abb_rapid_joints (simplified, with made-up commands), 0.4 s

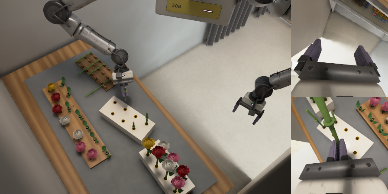R joints 32 63 -102 125 -35 -50 96, 298 -233 1001, 69 31 -66, 40 -92 -1, 6. L joints 46 71 -115 121 5 -39 71, 253 338 956, 31 -14 -94, -42 -91 0, 94. Torso joints 609. Base. Camera 1001 1 2131, -53 -10 -84, -22 98 2
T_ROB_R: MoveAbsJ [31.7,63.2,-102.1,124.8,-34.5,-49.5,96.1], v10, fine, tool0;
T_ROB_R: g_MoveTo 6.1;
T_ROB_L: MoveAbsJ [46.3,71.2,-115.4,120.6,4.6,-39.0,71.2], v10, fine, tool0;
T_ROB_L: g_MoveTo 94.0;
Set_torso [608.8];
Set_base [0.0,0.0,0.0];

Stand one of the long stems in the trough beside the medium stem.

T_ROB_R: MoveAbsJ [29.9,57.3,-97.8,117.0,-53.0,-40.9,104.0], v200, fine, tool0;
T_ROB_R: g_MoveTo 5.5;
T_ROB_L: MoveAbsJ [46.3,71.1,-115.4,120.5,4.5,-39.0,71.3], v10, fine, tool0;
Set_base [0.0,0.1,0.0];
